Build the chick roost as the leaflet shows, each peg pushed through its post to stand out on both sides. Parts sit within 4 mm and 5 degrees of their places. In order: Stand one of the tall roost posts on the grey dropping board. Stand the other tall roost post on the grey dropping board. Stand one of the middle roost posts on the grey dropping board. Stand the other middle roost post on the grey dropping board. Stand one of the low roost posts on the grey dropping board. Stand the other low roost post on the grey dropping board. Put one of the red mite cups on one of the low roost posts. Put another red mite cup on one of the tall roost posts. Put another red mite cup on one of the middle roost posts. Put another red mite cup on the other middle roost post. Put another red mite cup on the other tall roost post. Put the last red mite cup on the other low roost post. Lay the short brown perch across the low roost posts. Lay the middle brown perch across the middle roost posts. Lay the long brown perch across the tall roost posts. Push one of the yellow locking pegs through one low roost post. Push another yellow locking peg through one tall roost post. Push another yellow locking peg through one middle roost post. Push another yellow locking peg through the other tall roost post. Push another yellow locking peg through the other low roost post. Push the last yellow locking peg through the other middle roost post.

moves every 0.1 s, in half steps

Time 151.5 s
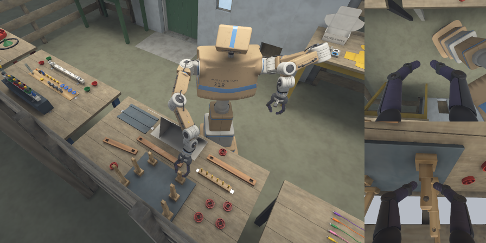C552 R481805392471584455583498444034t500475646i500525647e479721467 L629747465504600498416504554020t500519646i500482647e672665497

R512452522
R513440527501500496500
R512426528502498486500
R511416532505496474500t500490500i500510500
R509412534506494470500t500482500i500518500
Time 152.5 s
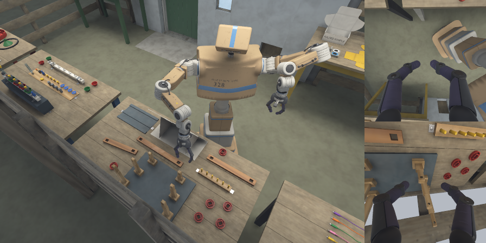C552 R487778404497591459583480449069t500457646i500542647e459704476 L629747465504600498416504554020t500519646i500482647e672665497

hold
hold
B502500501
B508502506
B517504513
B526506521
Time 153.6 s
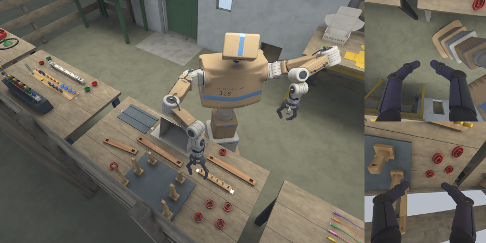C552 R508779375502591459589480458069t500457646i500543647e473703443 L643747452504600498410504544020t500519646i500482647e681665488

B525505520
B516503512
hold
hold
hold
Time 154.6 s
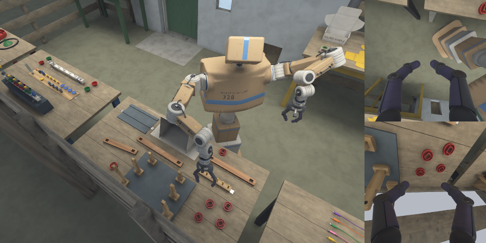C552 R516779365503591459590480462069t500457646i500543647e478703433 L648747448504600498409504541020t500519646i500482647e685665486

R509506525506496500500
R521518545513494501500
R534530566521490501500
R540534577524488501500
R542536584527486501500
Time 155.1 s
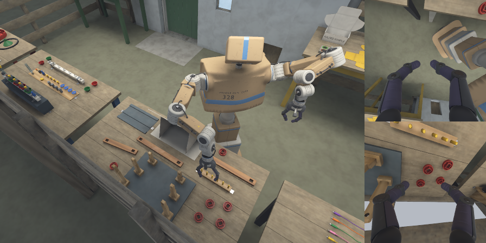C552 R522784377505595471593484465069t500457646i500543647e480705432 L648747448504600498409504541020t500519646i500482647e685665486

R543538588527486501500e528504491
R542540587527486501500e531502491
R543538585527486501500e534500491 L500498503
R543540585528486499500e537504491
R543538585528486499500
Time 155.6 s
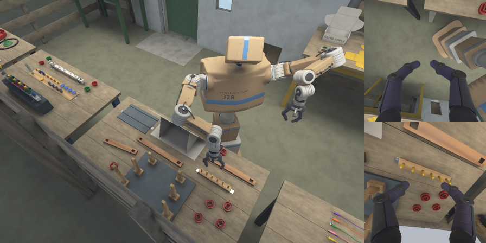C552 R534795399507600494596492474069t500457646i500543647e487706430 L648747448504600498409504541020t500519646i500482647e685665486

R542540587527486501500
R542540587527486501500
R540538585527486501500
R543538585528486499500
R542540584527486501500
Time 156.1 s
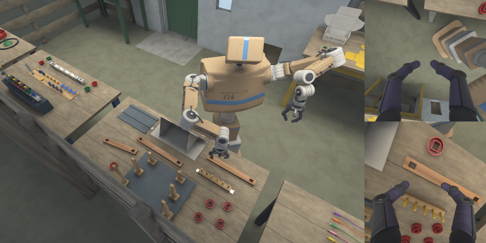C552 R545806421505598519599497485069t500457646i500543647e497714427 L648747448504600498409505541020t500519646i500482647e685665486

R540540582527486501500
R539536578524488501500
R534532568523490499500
R528526557517492500500
R521520545514492500500
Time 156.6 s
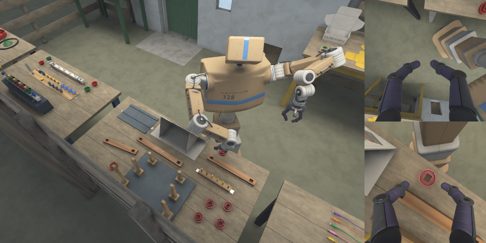C552 R555815440502592539600500495069t500457646i500543647e509724428 L648747448504600498409504541020t500519646i500482647e685665486

R509508525
R502502510
R497498503
hold
R497500503
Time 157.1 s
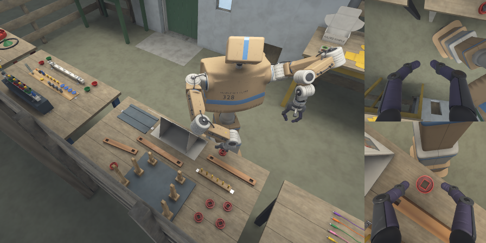C552 R557817443501591542600500497069t500457646i500543647e511726428 L648747448504600498409504541020t500519646i500482647e685665486

R497518500
R497536500e514516505
R497544500500502500500
R497544500
R497536500
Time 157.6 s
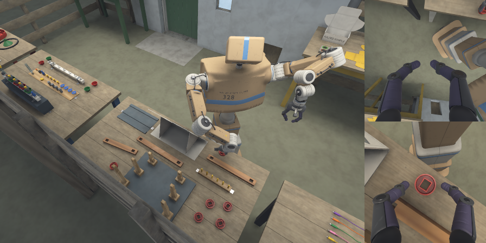C552 R556825443501591542600500497069t500457646i500543647e514731430 L648747448504600498409504541020t500519646i500482647e685665486

R497528500
R496520502
R497516503
R500512503
R500506503
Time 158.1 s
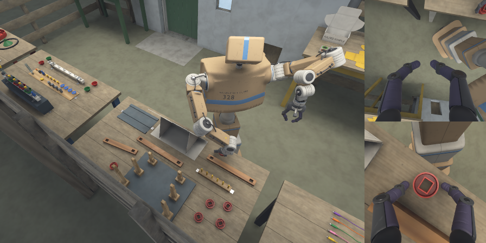C552 R556831442501591542600500497069t500457646i500543647e516734431 L648747448504600498409504541020t500519646i500482647e685665486

hold
R496500502
Rt500512500i500488500
hold
Rt500511500
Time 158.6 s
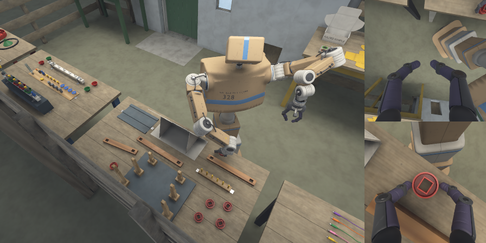C552 R557831442502591542600500497056t500465646i500537647e515735431 L648747448504600498409504541020t500519646i500482647e685665486

Ri500495500
Rt500503499i500496499
R497500503t500507498i500489498
Rt500511497i500482496
Ri500482496
R497496503t500511497i500481496
R497488503t500511498
R497478503
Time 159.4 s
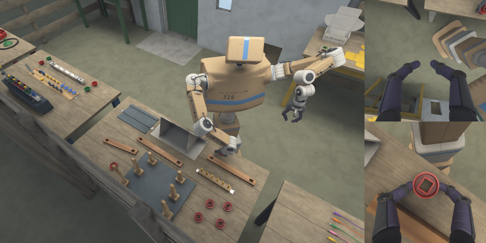C552 R556831442501591542600500497050t500468646i500534646e515734431 L648747448504600498409504541020t500519646i500482647e685665486

R497470503
R497462503
R497456503
R499462501
R499478501
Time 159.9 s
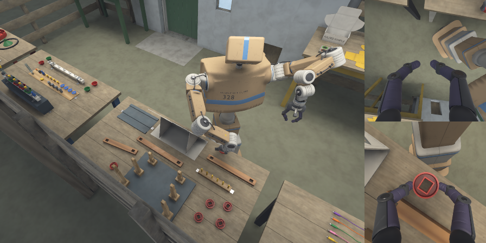C552 R556822442501591542600500497050t500468646i500534646e512729429 L648747448504600498409504541020t500519646i500482647e685665486

hold
R497498503
hold
hold
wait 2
R497498500
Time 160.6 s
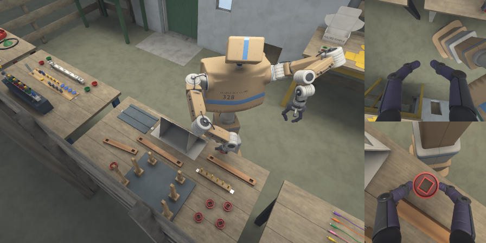C552 R556822442501591542600500497050t500468646i500534646e512729429 L648747448504600498409504541020t500519646i500482647e685665486

hold
hold
hold
R487488485500510500500
R475476462501520499500
R460460440500530497500
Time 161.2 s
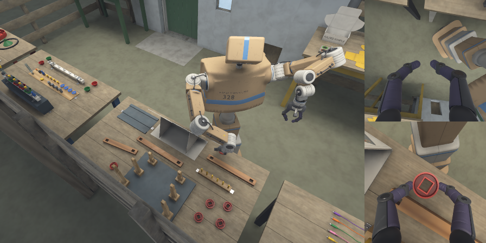C552 R554820438504591542599500490050t500468646i500534646e509728428 L648747448504600498409504541020t500519646i500482647e685665486

R453450431500534497500
R449442426499538499500
R449440429500538500500
R449438432501540499500
R447438436501540499500e456454503
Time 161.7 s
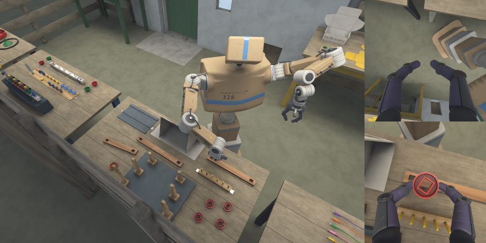C552 R542806420519590538591498458050t500468646i500534646e493719428 L648747448504600498409504541020t500519646i500482647e685665486

R446440441501538499500e462450505
R443438441500538500500
R443442446500538500500
R441444449500538500500e466466509
R438448455501538499500e468468511
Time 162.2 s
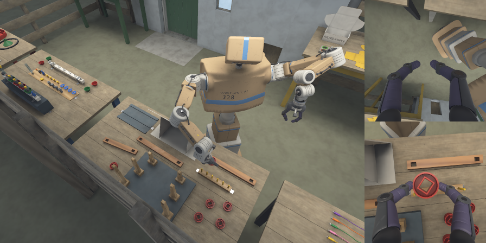C552 R528791404532590530571498430050t500468646i500534646e482709431 L648747448504600498409504541020t500519646i500482647e685666486

R434452459501540499500e468476514
R433458464500540500500e466482515
R430466469500538500500e468484516
R427472475501538501500e465486516
R423476477501540501500e467488518
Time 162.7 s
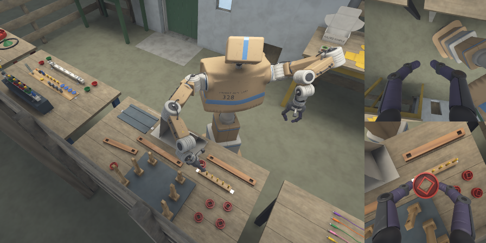C552 R510782394541589518543498410050t500468646i500534646e471703436 L648747448504600498409505541020t500519646i500482647e685665486

R423484482500538503500
R420490485499538501500
R416498492499538501500
R415502497500538503500
R417508501500538503500
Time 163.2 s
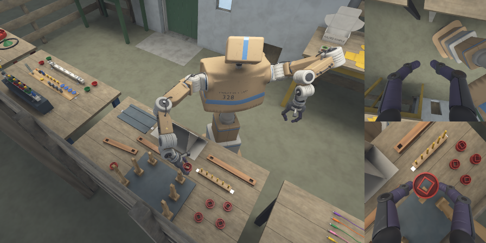C552 R489780390543590503510499401050t500468646i500534646e460704443 L647747448504600498409505541020t500519646i500482647e685665486

R424514502500536503500
R452526504499522501500
R483534503499508501500
R503528503
R503518503
